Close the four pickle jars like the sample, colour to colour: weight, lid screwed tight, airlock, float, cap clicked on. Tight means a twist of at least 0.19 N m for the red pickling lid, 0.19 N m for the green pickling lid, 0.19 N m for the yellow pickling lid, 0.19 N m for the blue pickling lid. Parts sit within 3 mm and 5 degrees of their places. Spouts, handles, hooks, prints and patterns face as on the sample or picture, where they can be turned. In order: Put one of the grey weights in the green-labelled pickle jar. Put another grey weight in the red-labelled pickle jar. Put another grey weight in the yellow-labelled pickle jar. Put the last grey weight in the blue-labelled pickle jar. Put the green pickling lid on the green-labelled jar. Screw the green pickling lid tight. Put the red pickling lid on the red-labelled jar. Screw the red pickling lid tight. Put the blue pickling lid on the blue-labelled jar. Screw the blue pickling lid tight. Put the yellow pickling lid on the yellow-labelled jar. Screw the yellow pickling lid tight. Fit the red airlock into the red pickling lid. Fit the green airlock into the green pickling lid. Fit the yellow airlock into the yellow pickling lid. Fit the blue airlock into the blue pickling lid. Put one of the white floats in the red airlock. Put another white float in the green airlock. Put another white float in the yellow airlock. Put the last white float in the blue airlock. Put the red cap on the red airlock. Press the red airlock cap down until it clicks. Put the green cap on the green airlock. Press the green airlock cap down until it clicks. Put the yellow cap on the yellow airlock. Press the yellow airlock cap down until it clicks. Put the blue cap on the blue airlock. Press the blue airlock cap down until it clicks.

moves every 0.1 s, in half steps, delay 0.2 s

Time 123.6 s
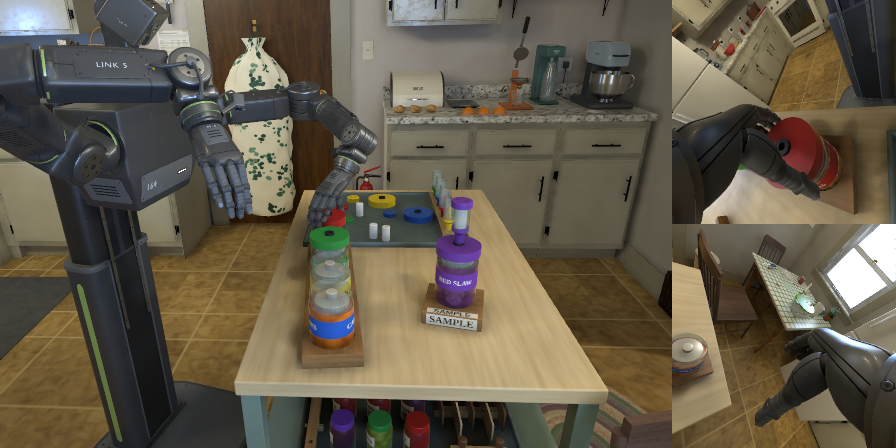C523 R459561428500600500555500417081t513490603i518589604m503590605r489590602l476588586e375514419 L494611529500600500574500567080t519513602i517403600m502405603r488407600l477414587e477553606

Lr501500500
hold
L498494502
L498478502t498500500
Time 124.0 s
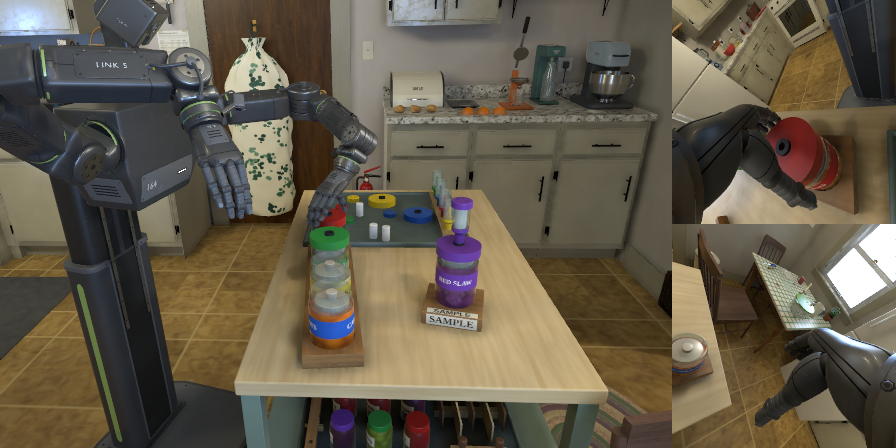C523 R459561428500600500555500417081t513490603i518589604m503590605r489590602l476588586e375514419 L494611529500600500574500567080t514517600i518404601m503404602r489404599l477407582e477553606

L500460502500498500500t498502499i500498498m500498499r500498499l500498498
L502448506500488500500
L510446512500476500500
L525456527500464500500l499497498e485474534
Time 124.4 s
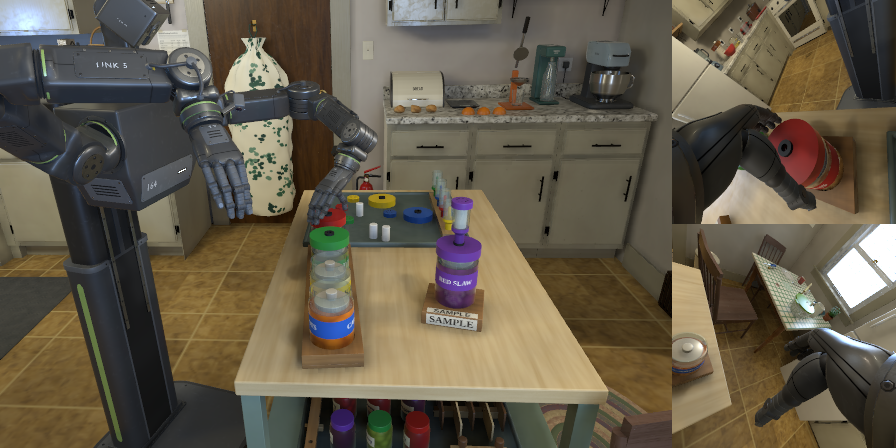C523 R459561428500600500555500417081t513490603i518589604m503590605r489590602l476588586e375514419 L494608529500600500574500568080t513517600i518405601m503403602r489403599l477407582e477552606

L535468539500456500500
L537482541500450500500
L531492537500448500500l500499499
L527498531500448500500
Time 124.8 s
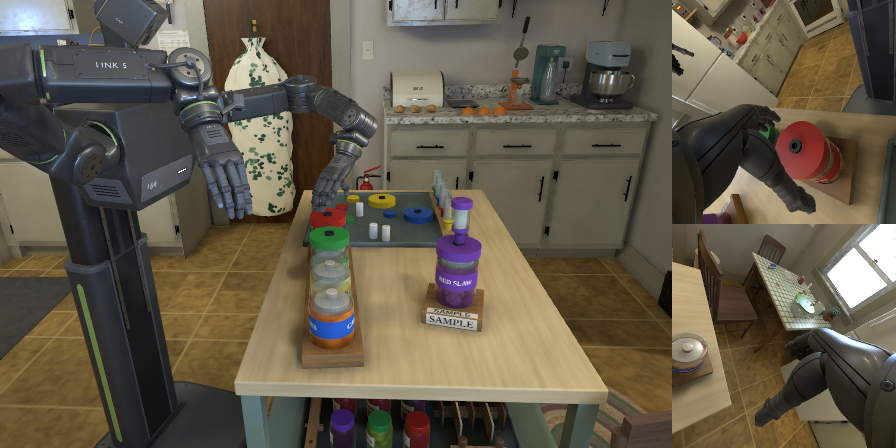C523 R459561428500600500555500417081t513490603i518589604m503590605r489590602l476588586e375514419 L497601532500600500563500578080t512519599i518403599m503402601r489402598l476406581e475548611

L525500529500448500500
L525502529500448500500
L527504531500446500500e477492539
L529504533498448500500e477492537
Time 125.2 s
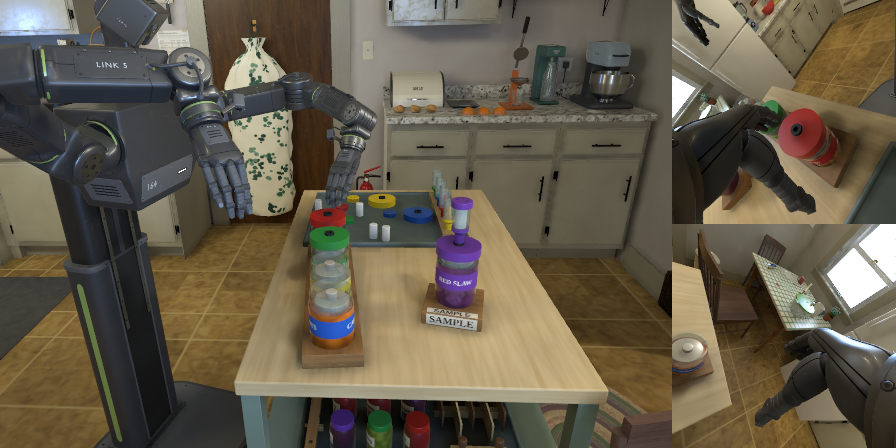C523 R459561428500600500555500417081t513490603i518589604m503590605r489590602l476588586e375514419 L502600537500600500539500592080t512519599i518403599m503402601r489402598l476405580e472547618

L531504535498448500500e479492533
L531508535500448500500e479494531
L533508537500448500500e481494526
L535510537500448500500
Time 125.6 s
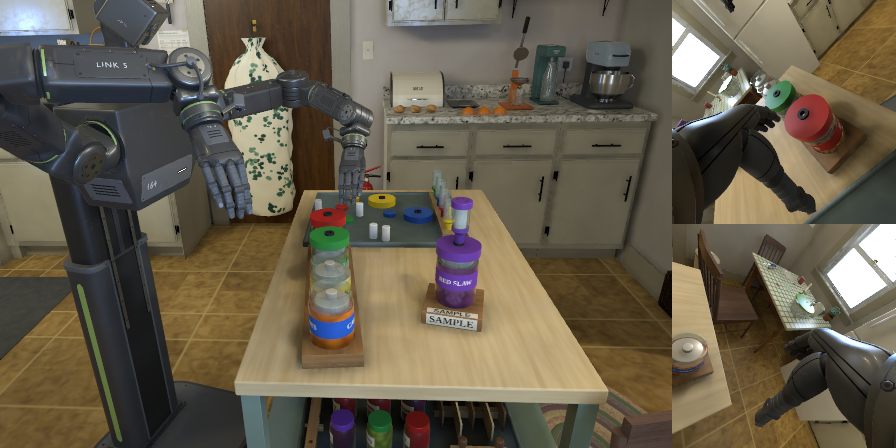C523 R459561428500600500555500417081t513490603i518589604m503590605r489590602l476588586e375514419 L507601542500600500512500599080t512519599i518403599m503402601r489402598l476405580e468546624

L537510541500448500500
L537512543500448500500
L539512543500446498500
L539512543500446498500
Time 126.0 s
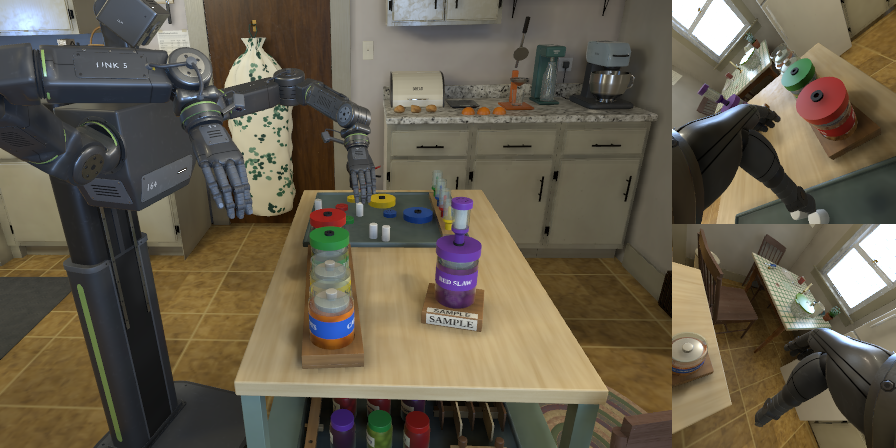C523 R459561428500600500555500417081t513490603i518589604m503590605r489590602l476588586e375514419 L513603548499600500485500599080t512519599i518403599m503402601r489402598l476405580e466546628

L539512543500448498500
L539512543500448498500
L539514543500448500500
L541514545500448500500
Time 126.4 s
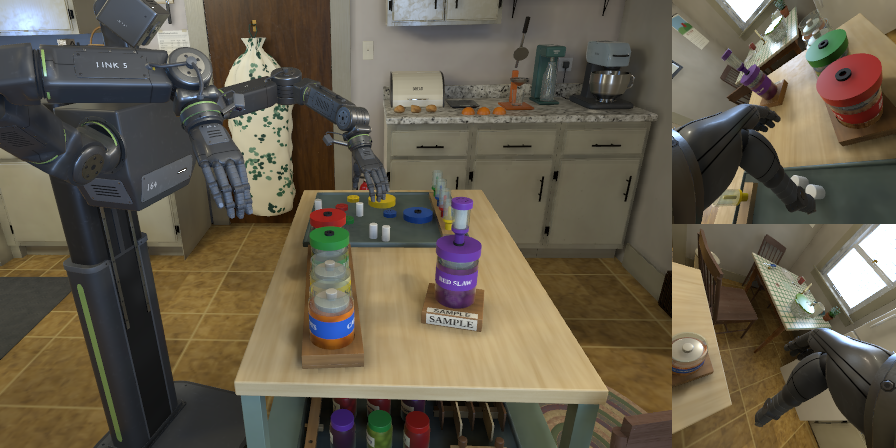C523 R459561428500600500555500417081t513490603i518589604m503590605r489590602l476588586e375514419 L519605554500600500458500591080t512519599i518403599m503402601r489402598l476405580e463545631

L541512545500448500500
L539512545500448500500
L539512543500448498500e500508502
L539512543502446498500e504518500
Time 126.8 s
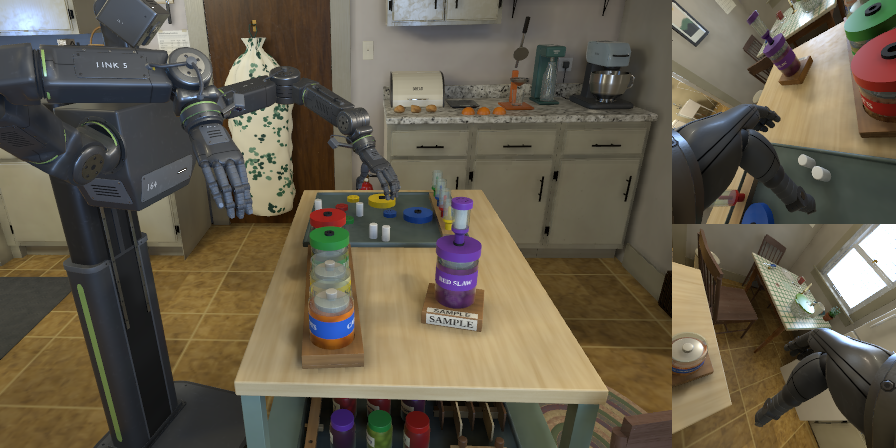C523 R459561428500600500555500417081t513490603i518589604m503590605r489590602l476588586e375514419 L525607561500600499435500576080t512519599i518403599m503402601r489402598l476405580e462545632

L541514545502446500500e504514498
L541512545500446500500
L541514543500448500500
L539512543500448498500
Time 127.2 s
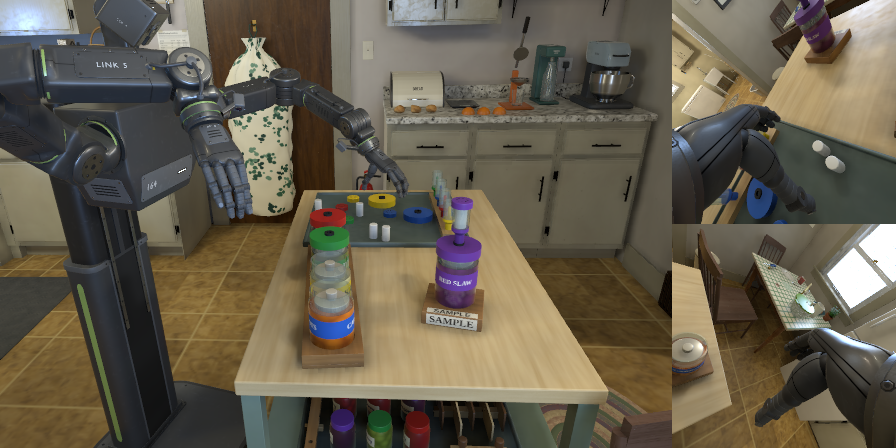C523 R459561428500600500555500417081t513490603i518589604m503590605r489590602l476588586e375514419 L532609567500600500416500555080t512519599i518403599m503402601r489402598l476405580e462546633

L539512543500448498500
L539512543500446498500
L539512543500446500500
L539512541502446500500
